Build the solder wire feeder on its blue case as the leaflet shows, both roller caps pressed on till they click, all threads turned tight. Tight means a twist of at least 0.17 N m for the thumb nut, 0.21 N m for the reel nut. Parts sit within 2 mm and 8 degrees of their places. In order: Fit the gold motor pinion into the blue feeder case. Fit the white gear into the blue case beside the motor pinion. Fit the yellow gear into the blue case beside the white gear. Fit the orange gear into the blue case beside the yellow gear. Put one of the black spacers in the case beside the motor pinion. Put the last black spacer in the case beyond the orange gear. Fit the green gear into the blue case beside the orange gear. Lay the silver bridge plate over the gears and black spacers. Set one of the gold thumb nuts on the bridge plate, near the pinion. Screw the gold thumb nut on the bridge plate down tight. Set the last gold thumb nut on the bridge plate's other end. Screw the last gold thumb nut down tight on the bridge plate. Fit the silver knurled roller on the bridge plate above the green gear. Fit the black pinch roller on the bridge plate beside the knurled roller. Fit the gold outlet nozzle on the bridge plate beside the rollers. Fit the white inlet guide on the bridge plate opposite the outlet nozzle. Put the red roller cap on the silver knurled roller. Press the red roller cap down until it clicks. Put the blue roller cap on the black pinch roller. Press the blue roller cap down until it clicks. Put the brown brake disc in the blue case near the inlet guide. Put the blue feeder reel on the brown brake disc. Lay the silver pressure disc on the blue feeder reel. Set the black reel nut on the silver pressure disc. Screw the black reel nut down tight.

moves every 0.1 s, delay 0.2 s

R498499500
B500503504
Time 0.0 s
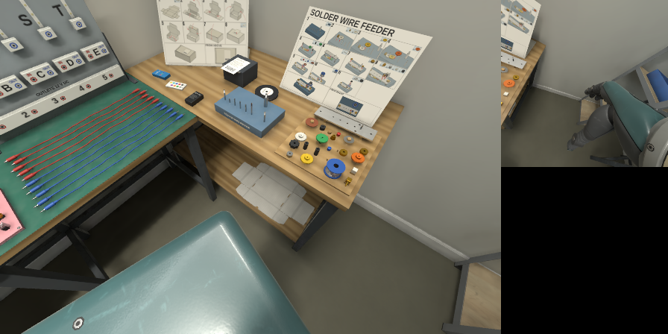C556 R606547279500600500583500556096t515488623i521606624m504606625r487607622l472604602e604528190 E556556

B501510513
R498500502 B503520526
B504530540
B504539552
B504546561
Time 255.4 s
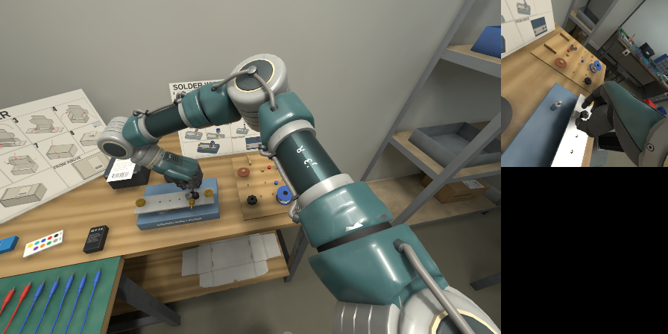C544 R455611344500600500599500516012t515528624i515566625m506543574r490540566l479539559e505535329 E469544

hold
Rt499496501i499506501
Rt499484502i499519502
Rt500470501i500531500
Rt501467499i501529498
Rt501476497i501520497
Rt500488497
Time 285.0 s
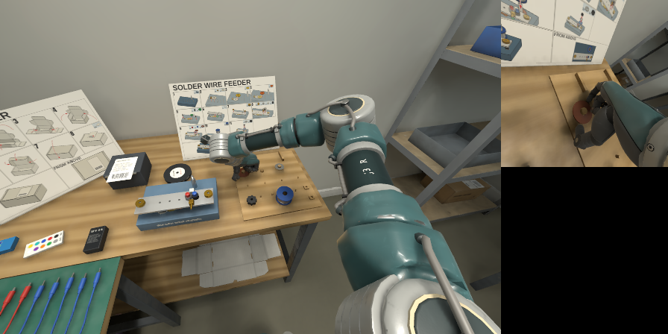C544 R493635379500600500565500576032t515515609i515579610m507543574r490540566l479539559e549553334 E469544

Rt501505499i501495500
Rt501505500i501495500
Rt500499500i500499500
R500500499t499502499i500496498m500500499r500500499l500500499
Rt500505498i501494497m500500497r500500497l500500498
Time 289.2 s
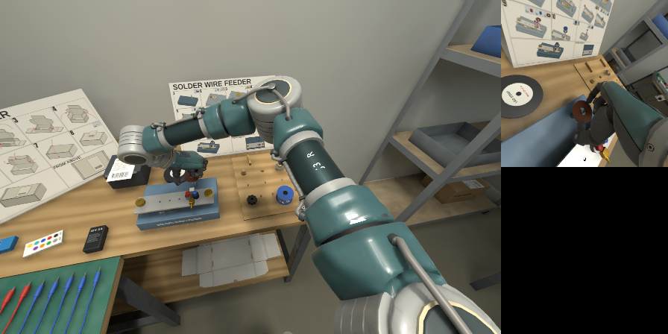C544 R453617356500600500576500564026t517519607i516575608m507545563r490542556l478542550e512544333 E469544

R500505499
R500505499
R500505499
R500505499
R500505499
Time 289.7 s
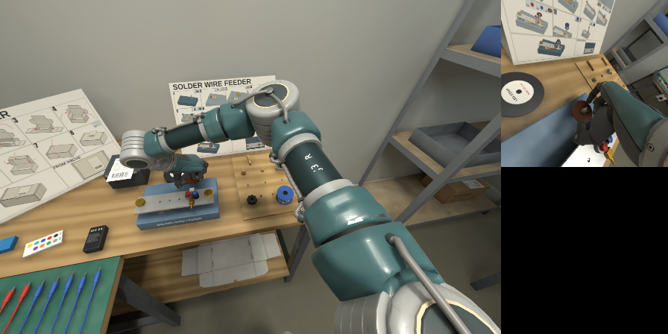C544 R453620356500600500576500564026t517519607i516575608m507545563r490542556l478542550e512546333 E469544

R500505498
R500504498
R499504499t498505499r500501500
R499505499
R500505499
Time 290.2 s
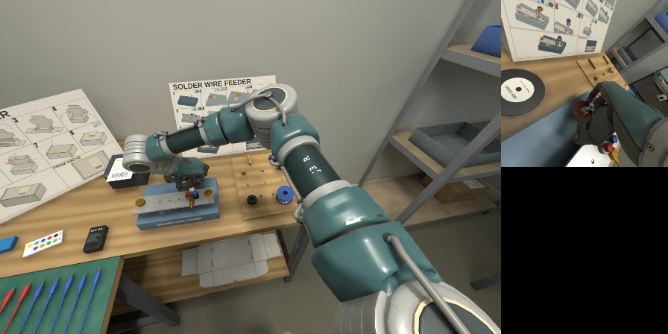C544 R453623356500600500576500564026t517519607i516575608m507545563r490542556l478542550e511548333 E469544

R500505499
R500505498
R500505498
R500505498
R499504499t501506498
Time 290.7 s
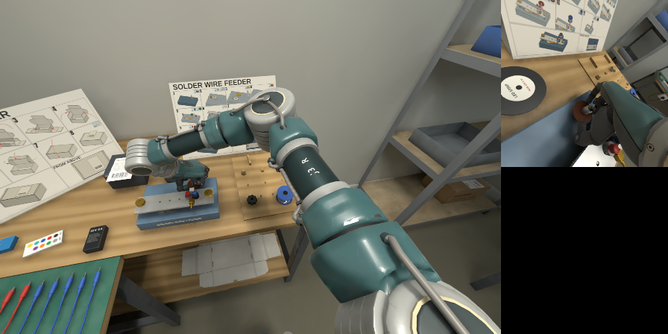C544 R453626356500600500576500564026t515519607i516575608m507545563r490543556l478542550e511550333 E469544

R499504499
R499503499e496499499
hold
hold
hold
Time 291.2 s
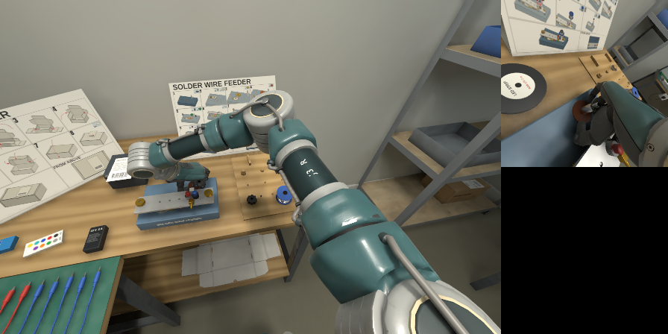C544 R453628356500600500576500564026t516519607i516575608m507545562r490543556l478542550e510550333 E469544

Rt500503499i501496499
Rt499500500i500499500
Rt499499500i500501500
Rt500498501i500502500
Rt500497501i499503500
Rt500497502i499503500
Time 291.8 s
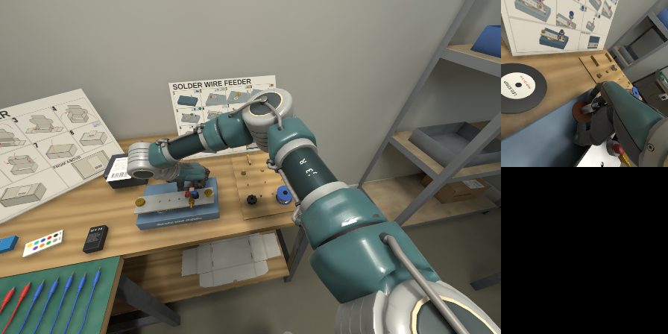C544 R453628356500600500577500564026t515518607i516575608m507545563r490543556l478542550e510550333 E469544

Ri499503501
Rt500498501
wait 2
R499494499
R499485499
R500477499m500500499
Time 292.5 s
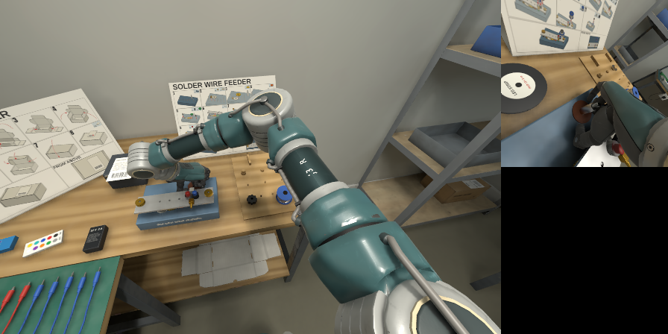C544 R453628356500600500577500564033t516514609i515580609m507545563r490543556l478542550e510550333 E469544

R500472499i500501501m500499503r500498502l500499502
R500474499i500500501m500499507r500497504l500498505
R500481499m500499509r500498506l500499504
R500489499r500499505l501499505
Rm500500504l501499504
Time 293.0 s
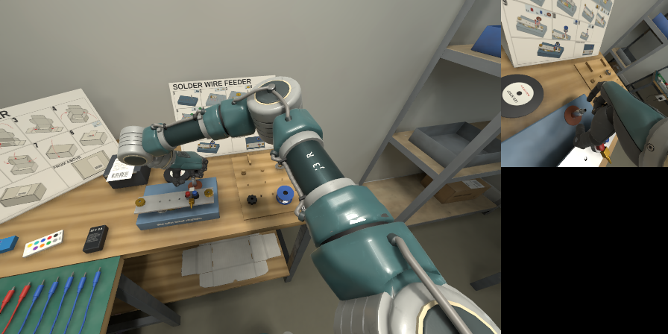C544 R453616356500600500576500564033t516514609i515580610m507543568r490541559l478540554e512544333 E469544

Rr500500502l501499504
Rm500500502r500500502l500500502
Rr500500502
Rt500499501i500501502
Rt501496507i501507509m499501512
Rt502488513i502516514m498514535
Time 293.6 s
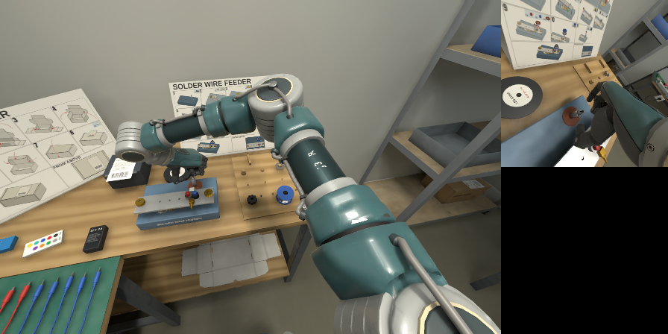C544 R453614357500600500576500564032t516514609i515580610m507543574r490540565l478539559e512543333 E469544

Rt498480512i504521510m499537546r500500501
Rt499480506i507516504m501557535
Rm502542516
Rt500495500i504502500m501526502
Rt500498500m500511499
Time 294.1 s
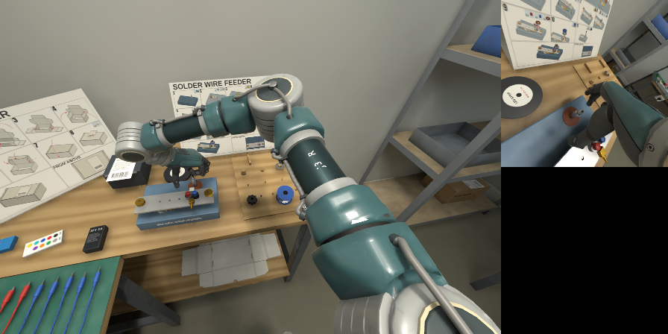C544 R453614356500600500576500564091t515491623i521605624m506589626r490540566l478539559e512543333 E469544

hold
Rt500505501i500497501m500500499
R504495498t500511501i500491501m500493500
R511488497t500511501i500487501m500488500
R523484497t500511500i500489500m500488500e524487503
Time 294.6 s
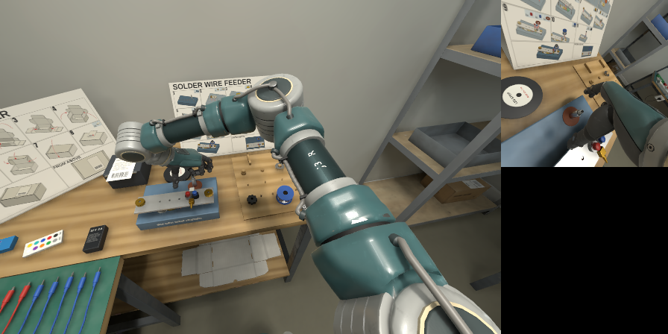C544 R453614356500600500576500565096t515491624i524604625m506604625r490540566l478539559e512543333 E469544

R537486496500499500500t500505500i500497500m500495500
R546491495t499504500i500496500m500495500
R550497495499499500500t500506500i500498500
R551503495499498500500t500501500i500501500m500499500
R551508494500498499500t500501500i500501500m500499500e550502497
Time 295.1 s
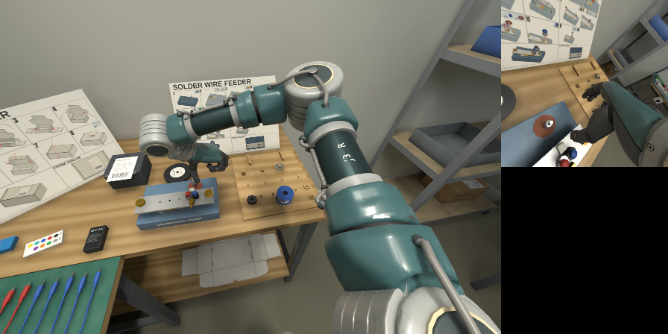C544 R470608355500600500576500565071t515504624i524590626m506591625r490540566l479539559e528538334 E469544

R551510494500498499500t500499500i500498500m500499500e548501493
R550510494t500499500
R551511494500499500500
R551511495500498499500
R549512495
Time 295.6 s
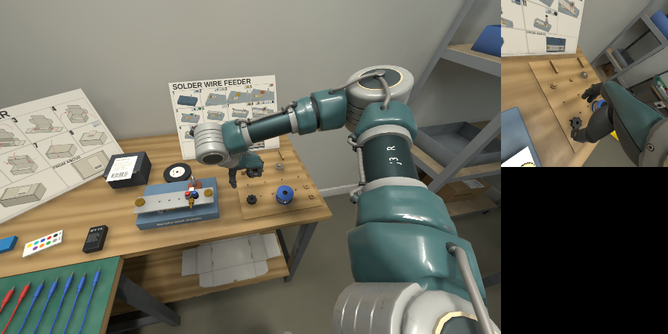C544 R498613352499600500573500568068t515506625i524588626m506589625r490540566l479539559e555539331 E469544

R546511495500499500500
R540509495500499500500e542510477
R534508496500499499500e534508479
R523506497e522507485
R514506497
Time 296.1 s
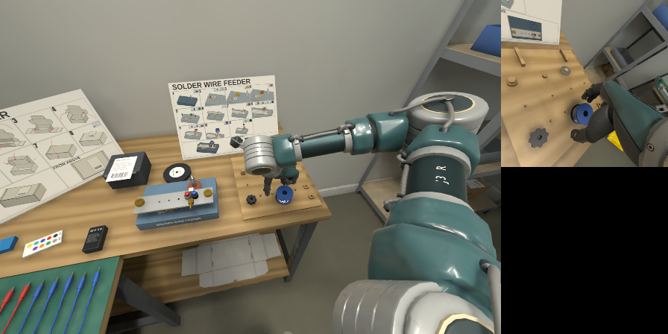C544 R522619350500600500571501570068t515505625i524588626m506589625r490540566l478539559e580546321 E469544

R506504498
R502501499
hold
hold
R500500497504500500500
R500501496508499501500
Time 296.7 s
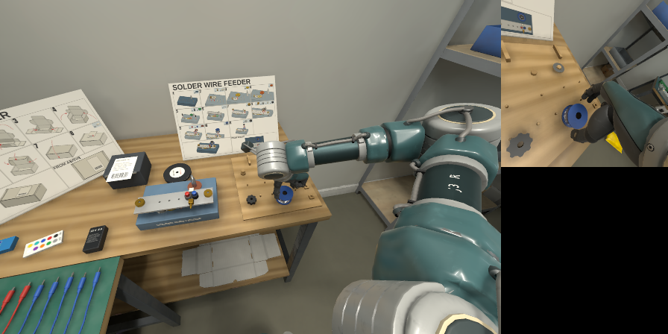C544 R527621350500600500571500570068t515505625i524588626m506589625r490540566l479539559e587548316 E469544

R500503495511499501500
R500504495512500501500
R499509496508500500500e501509501
R499513498504500500500
R500514500
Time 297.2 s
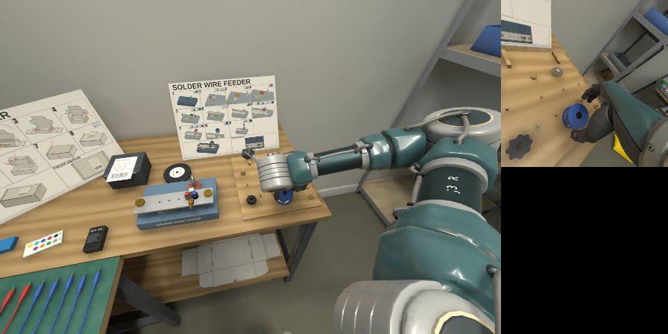C544 R528622349499599514571491570068t515505625i524588626m506589625r490540566l479539559e587550316 E469544

R500510501
hold
hold
hold
Rt500504500i500496500m500495500
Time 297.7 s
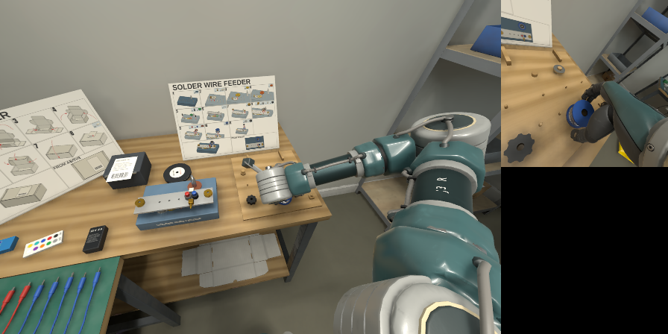C544 R527628349499599517571489570068t515505625i524588626m506589625r490540566l479539559e586553317 E469544

R499500499
Rt500504500m500495500
Rt500504500i500496500m500495500
Rt500504500i500496500m500495500
Rt500504500i500496500m500495500
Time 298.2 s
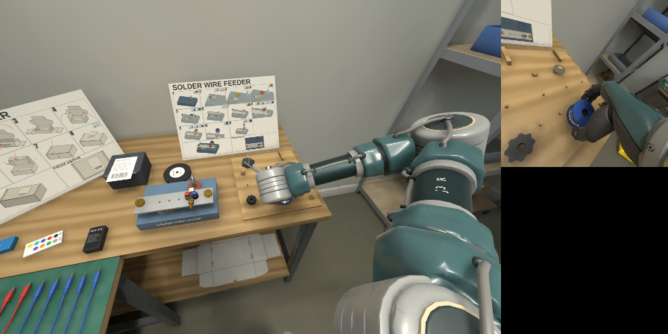C544 R527628349499599517571489570059t515509625i523584626m506583625r490540566l479539559e586553317 E469544

Rt500504500i500495500m500495500
Rt500504500i500495500m500495500
Rt500504500i500495500m500495500
Rt500504500i500494500m500495500
Rt500499500i500494500m501500500
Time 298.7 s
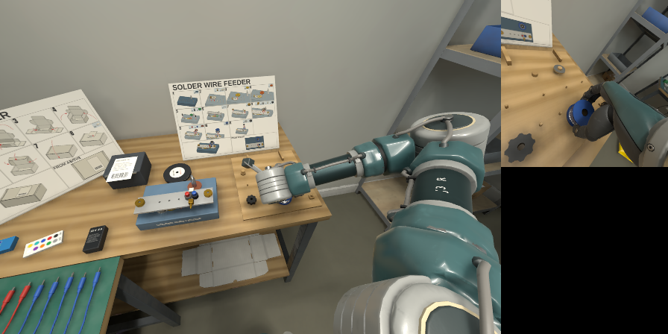C544 R527628349499599517571489570046t515515625i523577626m506576625r490540566l479539559e586553317 E469544

Rt500503499i500498499m500498499
Rt500512499i500496499m500495499r500500498l500500499
Rt501519497i499493499m500492498r500500497l501500497
Rt501520496i499491498m500491497r500500497
Rt502519496i499489498m500489497r500500497l501501497
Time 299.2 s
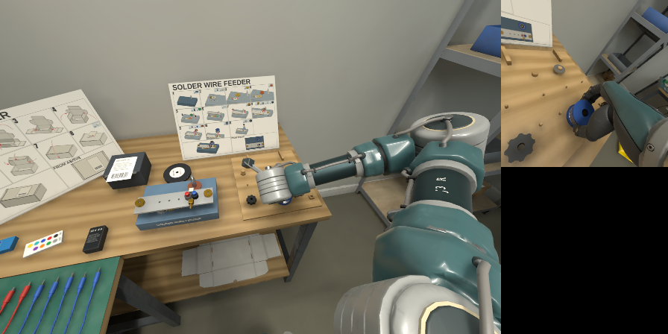C544 R527628349499599517571489570042t515517624i524574625m506574625r490540565l478539559e586553317 E469544

Rr500500497
Rr500500497l500500498
R498493499r500500497l500500498
R494485499
R482480500499500500500r500501497l500501498
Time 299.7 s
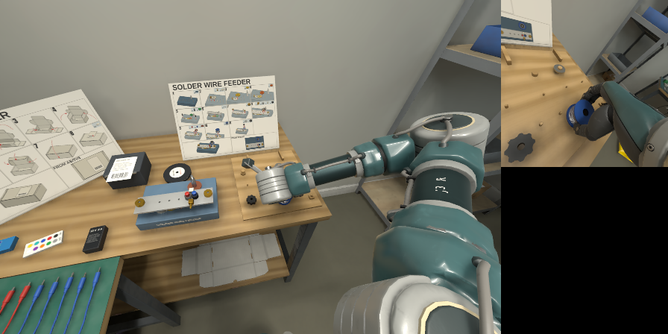C544 R527628349499599517571489570039t515519624i524573625m506573625r490540560l479540554e586553317 E469544

R466481502498500500500
R453481504497500500500e457485526
R448481505497500500500r499501499l500501499
R448481504497500500500
R449483503497500500500
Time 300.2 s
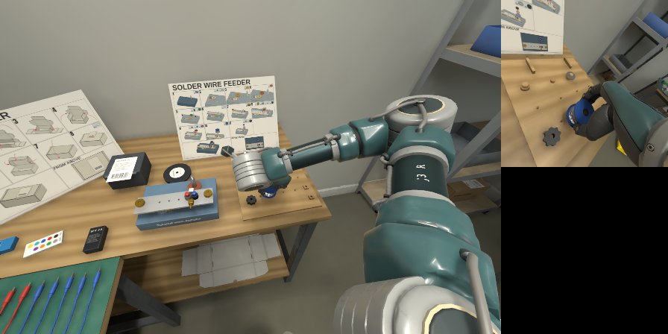C544 R512619351499599514571491570039t515519624i524573625m506573625r490541557l479541552e574549324 E469544

R448482504497500500500r500502499e452488513
R448482504496500500500
R448482504497500500500
R448482504497499500500e450483502
R448483504497499500500e450482499
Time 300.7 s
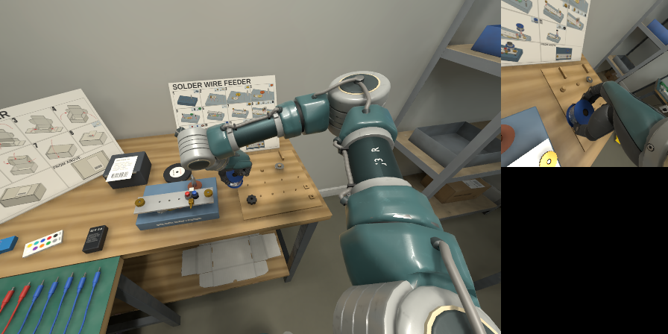C544 R484610354500600507571495570039t515519624i524573625m506573625r490543556l478542551e548542333 E469544

R450483504497500500500e452482495
R456489503497500501500e456486493
R463493503498500501500e463493493
R472498502
R482502501
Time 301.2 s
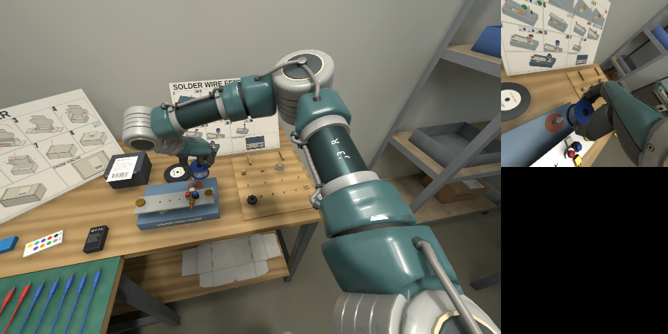C544 R459603356500600501571499571039t515519624i524573625m506573625r490543556l478542551e522534333 E469544

R491502500500500500500
R497500499
R499499498
hold
Rt503518497m499489497
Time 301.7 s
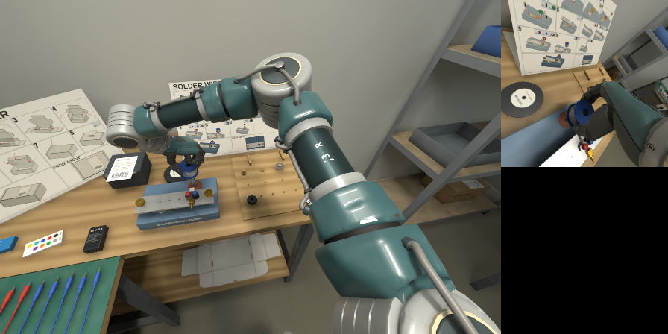C544 R452604357500600500571500570039t515519624i524573625m506573625r490543556l478542551e514535331 E469544

hold
hold
R501499500499500497500
R501500500499500494500
R501502500500500495500
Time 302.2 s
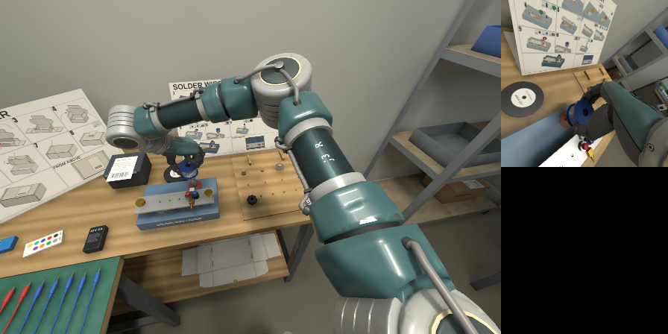C544 R452604357500600500571500570039t517518624i524572625m506572625r490543556l478542551e514535331 E469544

R500503499t500519496i498490498
R501503499
R500503499500500500500
R500503499
hold
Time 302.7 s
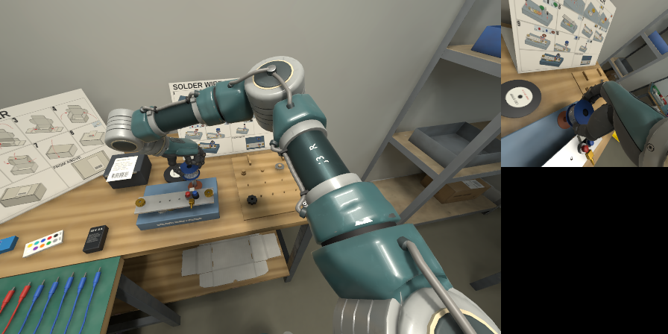C544 R453606357506600499571496571039t517518624i523573625m505572625r490543556l478542551e511536331 E469544

R500501498
R500502498
R500503499
R500503499t499519496
R499504499
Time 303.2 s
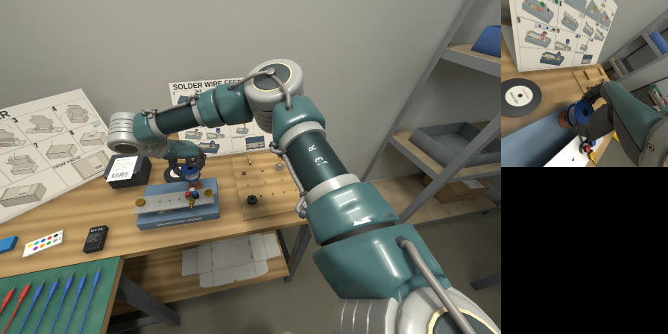C544 R453608357506600499571496571039t517518624i523573625m505572625r490543556l478542551e511537331 E469544

R499504498
R500503498
R500503499
R500504499
R500505499
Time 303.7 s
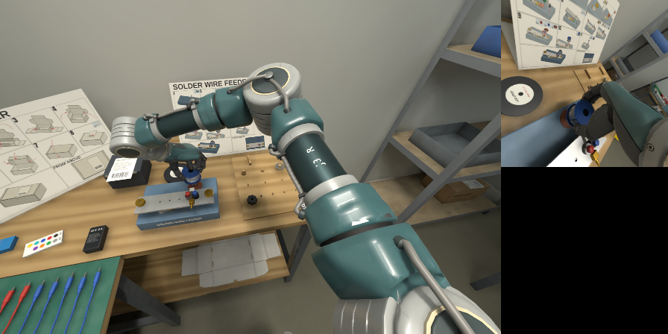C544 R453611357506600499571496571039t515518624i523573625m505573626r490543556l478542551e511539331 E469544

R500504498
R500503498
R499503499
R499504499
R500504499
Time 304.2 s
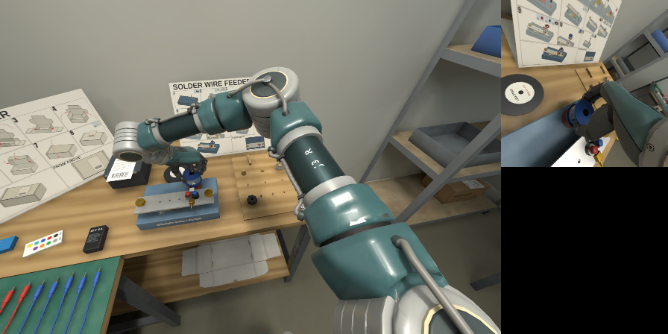C544 R453614357506600499571496571039t515519624i523573625m505573626r490543556l478542551e510540331 E469544

R500504498
R500504498
R500504498
R500504499
R500504499
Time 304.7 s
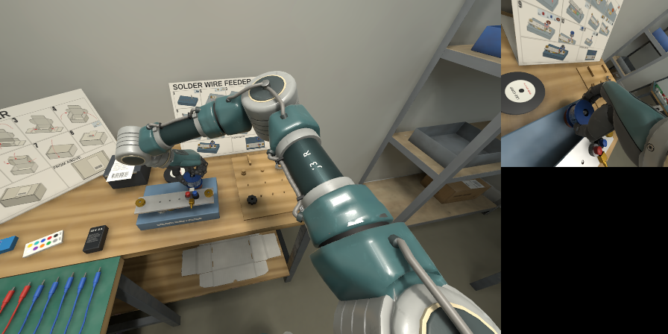C544 R453616357506600499571496571039t515519624i523573625m505573626r490543556l478542551e510542332 E469544

R500504499
R500504499e495500499
R500503498e496499499
R500501498e498502500
hold
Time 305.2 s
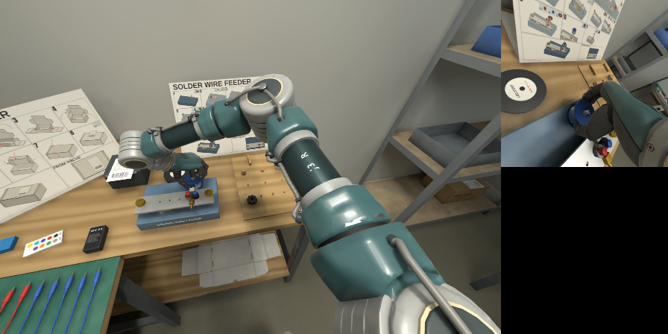C544 R453620357506600499571496571039t515518624i523573625m505573626r490543556l478542551e509543332 E469544

R500500499
hold
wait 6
R501499498t501509499i499495499m501494498
Rt500501500i500499500m500499500
Rt500499500i500501500m500501500
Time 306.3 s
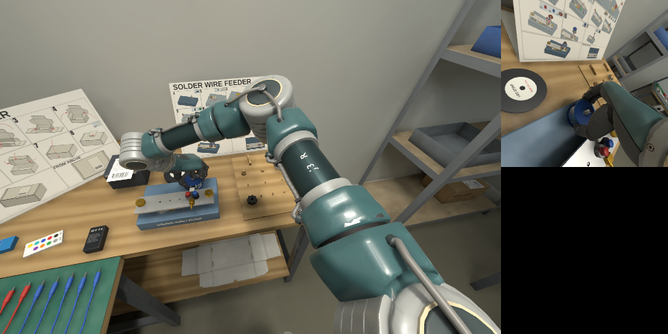C544 R453620357506600499571496571039t515518624i523573625m505573626r490543556l478542551e509544332 E469544

Rt499499500i500502500m499502500
Rt499499500i500502500m500502500
Rt499498500i500503500m500503500
Rt500493500i500510500m500509500r500498504l500498502
Rt500489500i500511500m500511500r500499503l501498503
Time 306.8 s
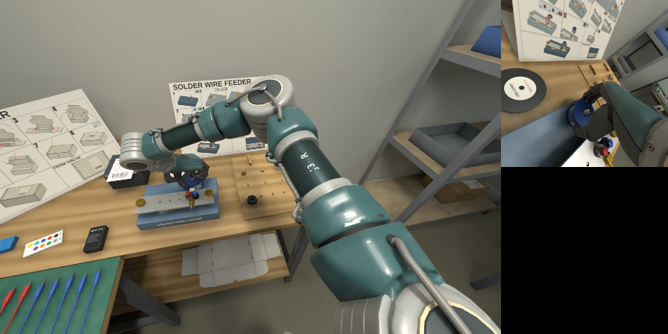C544 R453620357506600499571496571045t515515624i524575625m505575626r490543556l478542551e509544332 E469544

Rt500494500i500507500m501508500r500498507l501498506
Rt500499500
Rr500500504
Rr500500502l500500502
Rr500500502l500500502
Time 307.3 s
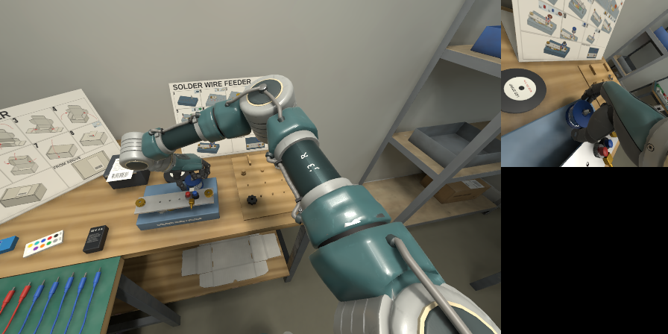C544 R453620357506600499571497571064t515507624i524586626m506586626r490541563l479539557e509544332 E469544

R499499499
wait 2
R500494499
R500485499
R505474500
R513466503
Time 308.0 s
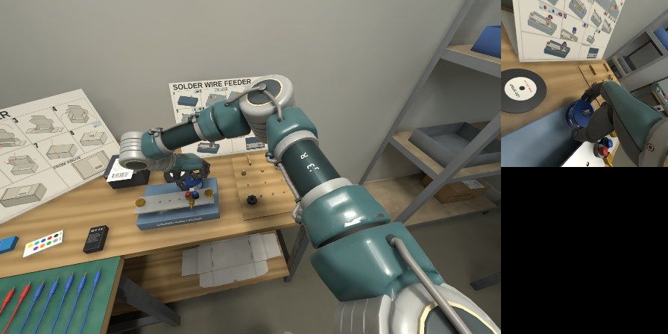C544 R453619358506600499571497571063t515508625i524586626m506586626r490541565l479539559e509543332 E469544

R525472508500499500500e528483503
R539489514500498501500e539489505
R548505518e546499506
R550512519500499501500e547503504
R549514519500498501500
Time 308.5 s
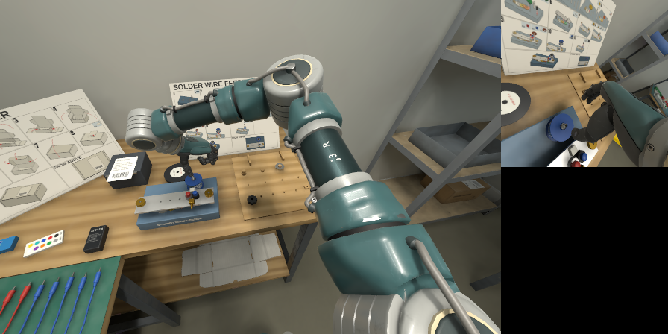C544 R463607362505600499570497572063t515508625i524586626m506586626r490541565l479539559e522536333 E469544

R548513518
R548513518501499501500
R548514518501498501500e544506494
R549514518e541506492
R549513518500499501500
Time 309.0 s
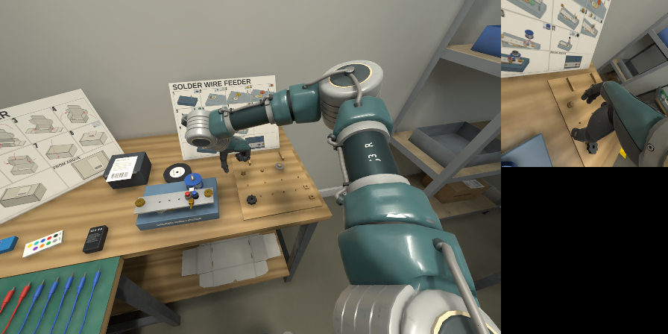C544 R489614372503600500568498573063t515508625i524586626m506586626r490541565l479539559e547539333 E469544

R548513518500499501500e541518489
R547513517500498501500e537518488
R542512515
R534509513501499501500
R525506509
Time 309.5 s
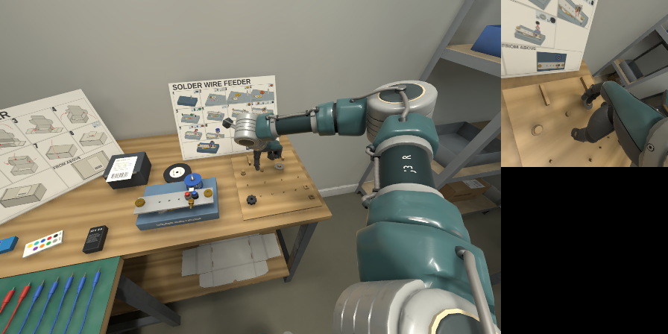C544 R515622382501600499565500576063t515508625i524586626m506586626r490541565l479539559e568545327 E469544

R517504506
R509502502
R504500500
hold
hold
